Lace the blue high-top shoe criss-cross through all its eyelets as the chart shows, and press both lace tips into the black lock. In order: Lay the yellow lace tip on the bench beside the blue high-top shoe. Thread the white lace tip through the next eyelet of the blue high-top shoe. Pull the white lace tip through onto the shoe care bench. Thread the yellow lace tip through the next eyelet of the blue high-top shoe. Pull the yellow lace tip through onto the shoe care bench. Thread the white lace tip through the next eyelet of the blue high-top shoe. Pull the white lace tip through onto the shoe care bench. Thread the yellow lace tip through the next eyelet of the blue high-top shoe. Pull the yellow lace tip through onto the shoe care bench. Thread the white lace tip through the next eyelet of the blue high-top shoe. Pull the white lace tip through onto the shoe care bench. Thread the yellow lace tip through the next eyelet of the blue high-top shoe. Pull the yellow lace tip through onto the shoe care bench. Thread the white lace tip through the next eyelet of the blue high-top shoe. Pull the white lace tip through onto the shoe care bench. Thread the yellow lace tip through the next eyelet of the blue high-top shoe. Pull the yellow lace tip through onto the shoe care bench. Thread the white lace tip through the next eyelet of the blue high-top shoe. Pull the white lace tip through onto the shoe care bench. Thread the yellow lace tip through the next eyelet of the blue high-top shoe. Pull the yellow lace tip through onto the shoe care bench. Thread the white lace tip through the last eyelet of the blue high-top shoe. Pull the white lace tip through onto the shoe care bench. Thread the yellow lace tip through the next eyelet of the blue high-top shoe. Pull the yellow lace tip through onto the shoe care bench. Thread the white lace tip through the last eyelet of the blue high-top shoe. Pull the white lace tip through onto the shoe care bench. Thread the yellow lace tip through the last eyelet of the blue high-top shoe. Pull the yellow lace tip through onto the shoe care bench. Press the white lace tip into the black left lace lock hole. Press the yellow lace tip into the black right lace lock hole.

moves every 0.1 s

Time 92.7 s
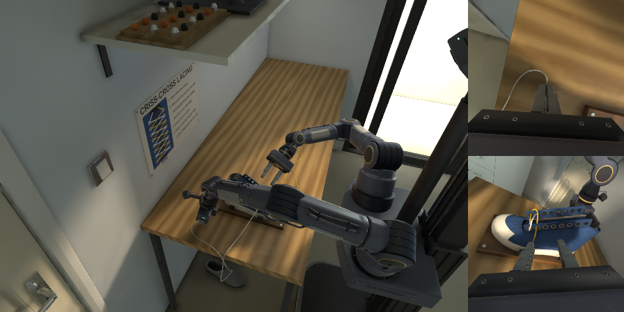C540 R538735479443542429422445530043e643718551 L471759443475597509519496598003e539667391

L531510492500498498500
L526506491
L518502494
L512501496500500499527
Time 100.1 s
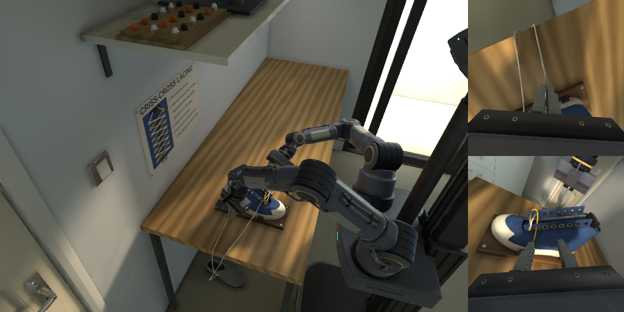C540 R538735479443541429422445530043e643718551 L503739438486599509432484572003e554637384

L538479500506483505500e531467495
L538479500506483506500e535469499
L539478500505482506500e539470502
L538479502505483506500
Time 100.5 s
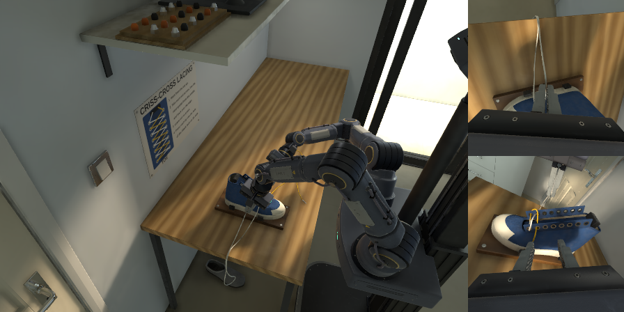C540 R538735479443541429422445530043e643718551 L518731438475596513419472551003e569624383

L534483506505485505500
L528491514504488504500
L520498523502492502500
L513505531501496501500
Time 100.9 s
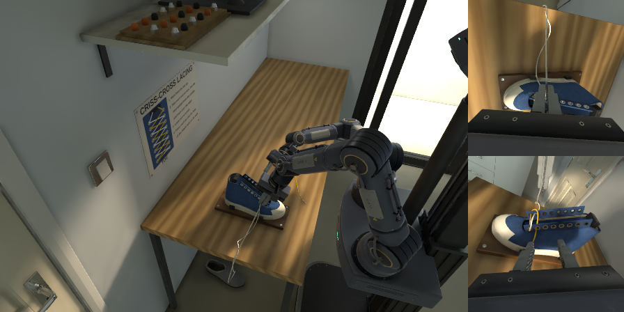C540 R538735479443541429422445530043e643718551 L530727443467594513413465535003e580618388

L508510534
L505511530
L503508524
L502505515
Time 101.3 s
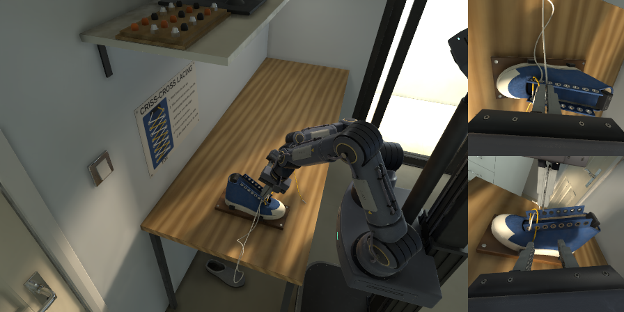C540 R538735479443542429422445530043e643718551 L532731456467594512413465534003e580621400

L502503508
hold
hold
hold
